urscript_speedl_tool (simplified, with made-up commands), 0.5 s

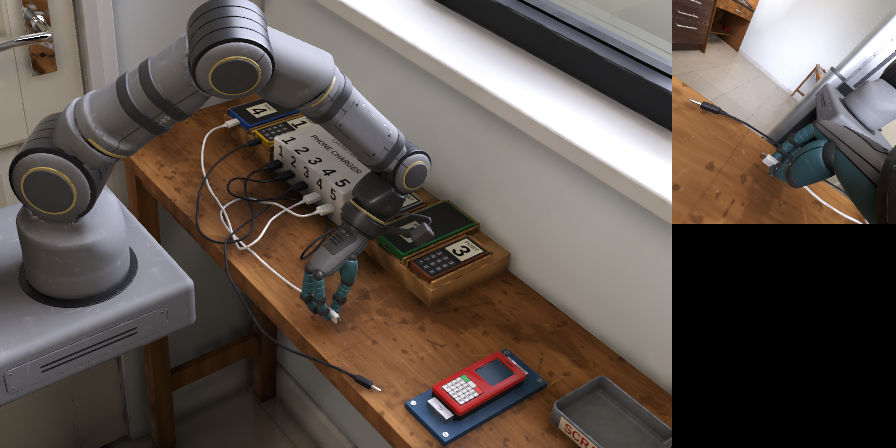R 34 863 961, 2 99 -13, -88 -5 -48, 1, tips 13 33 104, 20 46 105, 5 47 105. Base. Camera 1689, 3 60 80, 100 -5 0

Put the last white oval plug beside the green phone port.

speedl(in_tool([-0.004, -0.001, -0.020, 0.03, 0.01, -0.25]), a=5)
rq_move(255)
set_thumb([0.000, 0.000, 0.000])
set_index([0.000, 0.000, 0.000])
set_middle([0.000, 0.000, 0.000])
set_base([0.000, 0.000, 0.000])
